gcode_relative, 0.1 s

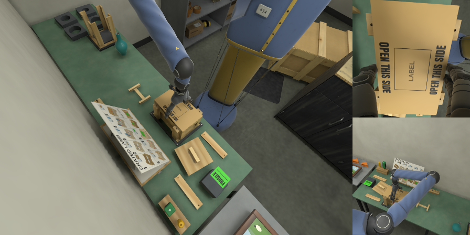R 663 -251 189, -2 -1 -100, -92 38 1, 152, tips 0 -93 176, 15 93 176, -15 93 176. Base. Camera 1121 -85 1059, -40 -15 -90, -47 88 6

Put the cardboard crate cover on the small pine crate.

G91 G1 X0.1 Y-0.6 Z-3.6 A0.6 B-0.1 C0.0 S149.7
